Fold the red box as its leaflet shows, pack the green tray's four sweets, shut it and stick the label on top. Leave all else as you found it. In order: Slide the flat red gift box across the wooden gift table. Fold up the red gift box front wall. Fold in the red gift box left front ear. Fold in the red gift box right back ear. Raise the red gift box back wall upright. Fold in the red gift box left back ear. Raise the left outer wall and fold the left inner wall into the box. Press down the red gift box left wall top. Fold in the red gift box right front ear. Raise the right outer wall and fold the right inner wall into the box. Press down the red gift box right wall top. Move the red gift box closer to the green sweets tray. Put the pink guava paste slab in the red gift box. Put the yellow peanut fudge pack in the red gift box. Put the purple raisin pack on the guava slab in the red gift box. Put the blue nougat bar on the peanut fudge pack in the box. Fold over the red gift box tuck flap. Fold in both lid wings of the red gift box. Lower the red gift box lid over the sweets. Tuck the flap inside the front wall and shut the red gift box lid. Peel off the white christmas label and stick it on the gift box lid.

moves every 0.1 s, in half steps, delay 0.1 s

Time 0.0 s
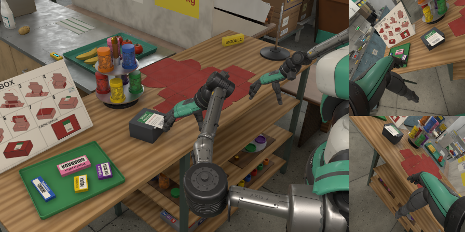C536 R593701555500600499408500539096t515488623i521606624m504606625r487607622l472604602e667598510 L510676478499600500592501461096t515512623i521394624m504394625r487393622l472396602e519648385

hold
R498498500
R490496499500500504500
R477494496499500510500
R461490494500500516500
R447484494500500522500e505520513
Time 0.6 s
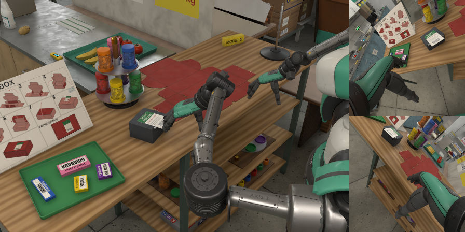C536 R590700555497600499408497539096t515488623i521606624m504606625r487607622l472604602e668599511 L510676478499600500592501461096t515512623i521394624m504394625r487393622l472396602e519648385

R433476493499502528500e506524517
R423468494499504532500
R417460493500506534500
R413454491498508536500
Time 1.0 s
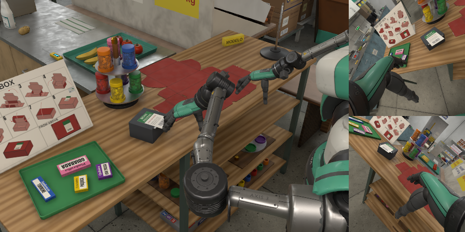C536 R576695554477597499411480541096t515488623i521606624m504606625r487607622l472604602e670604515 L510676478499600500592501461096t515512623i521394624m504394625r487393622l472396602e519648385

R412448489496512537500e507552529
R414444489494514537500e505558532
R418442487491514533500e500564534
R422440482489514527500e494566535
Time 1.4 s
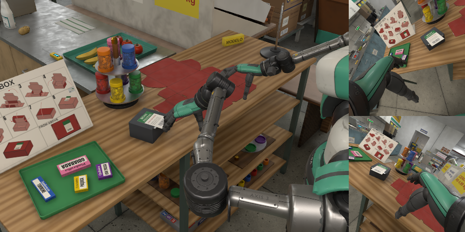C536 R556684551452588499423459548096t515488623i521606624m504606625r487607622l472604602e671615521 L510676478499600500592501461096t515512623i521394624m504394625r487393622l472396602e519648385

R429448479486516520500e485566534
R438456482487516511500e478570535
R451470493494514497500e471568533
R470488503502510480500e465562530
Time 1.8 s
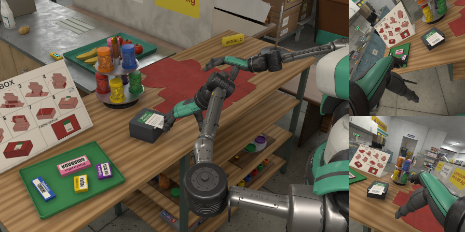C536 R540672548440580498436453561096t515488623i521606624m504606625r487607622l472604602e668629528 L510677478499600500592501461096t515512623i521394624m504394625r487393622l472396602e519648385

R489510509508504465500e462552524
R502520504509496455500e462542520
R511528493509488449500
R516522478507476449500
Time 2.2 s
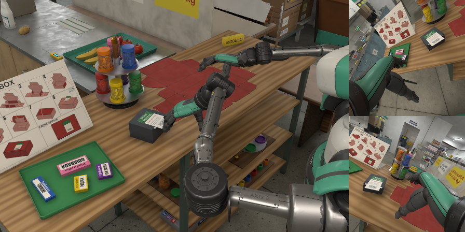C536 R537673549460591503428466561096t515488623i521606624m504606625r487607622l472604602e660640534 L510677478499600500592501461096t515512623i521394624m504394625r487393622l472396602e519648385

R520520466503466449500
R526512457499460450500
R530504457497456452500e453522511
R535500466497462454500e455514509
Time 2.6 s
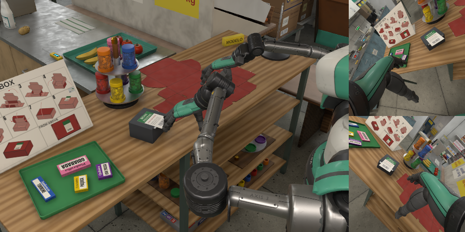C536 R543677542496600501409496541096t515488623i521606624m504606625r487607622l472604602e650648537 L510676478499600500592501461096t515512623i521394624m504394625r487393622l472396602e519648385

R534496482500474460500
R534494498500488466500
R533492509503500470500
R530492515505506473500
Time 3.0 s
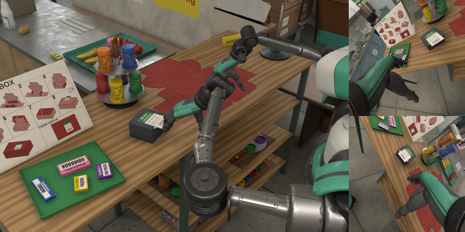C536 R551677538526597502406525522096t515488623i521606624m504606625r487607622l472604602e642650538 L510676478499600500592501461096t515512623i521394624m504394625r487393622l472396602e519648385

R524492516506510479500
R519494512504510485500
R513494509503508490500
R509496505501504494500
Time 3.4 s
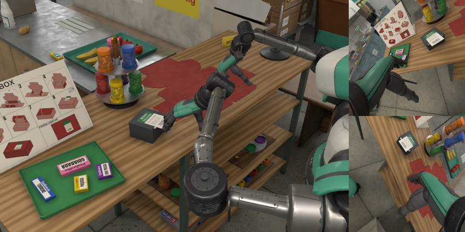C536 R557675541541591503412538529096t515488623i521606624m504606625r487607622l472604602e638651539 L510676478499600500592501461096t515512623i521394624m504394625r487393622l472396602e519648385

hold
hold
hold
R500504500 L500502500e500510502
